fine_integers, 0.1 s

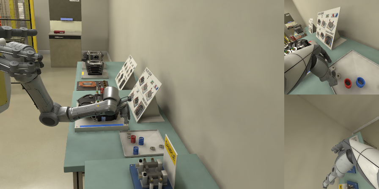R 529 -142 673, 67 74 -5, 66 -63 -40, 104, tips 9 -10 133, 25 112 135, 7 113 135, -11 113 131. L 397 654 113, 31 10 -94, 32 -95 1, 20, tips 16 -26 122, 17 -75 123, 7 -47 80, -11 -44 71. Base. Camera 989 -608 790, -36 87 -35, 92 40 5
52873,-14153,67284,-17895,-3775,-14179,10370,876,-996,13308,2490,11225,13492,653,11269,13534,-1138,11308,13135,39684,65380,11330,-30098,-4994,-5120,1955,1559,-2560,12211,1718,-7547,12349,709,-4722,8040,-1087,-4366,7107,0,0,0

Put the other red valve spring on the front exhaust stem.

52895,-14182,67269,-17875,-3786,-14185,10370,877,-993,13308,2491,11221,13493,655,11266,13535,-1140,11305,13136,42779,62783,8126,-29803,-5272,-4769,1941,1591,-2561,12215,1692,-7550,12347,711,-4726,7963,-1087,-4362,7039,-2,-1,0
